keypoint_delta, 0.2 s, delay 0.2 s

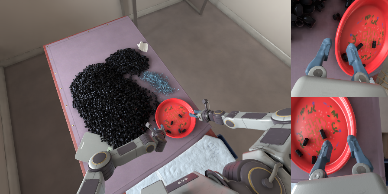R 323 785 201, -42 84 34, 83 21 51, 31. L 86 784 104, 11 85 52, 87 -34 37, 30. Base. Camera 1572, 0 93 38, 100 0 0

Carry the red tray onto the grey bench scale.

R543499523491495495495508480 L500500500 B500500500
